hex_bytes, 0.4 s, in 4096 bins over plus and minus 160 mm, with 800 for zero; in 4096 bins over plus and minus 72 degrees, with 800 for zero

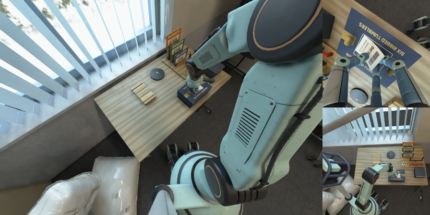R 211 582 406, 23 96 16, -70 28 -66, 16, tips 0 -28 147, 8 5 147, -9 5 147. Base. Camera 690, 0 91 42, 100 0 0

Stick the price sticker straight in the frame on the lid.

8167EC80C94381386EE41800800800800800800800800800800800800
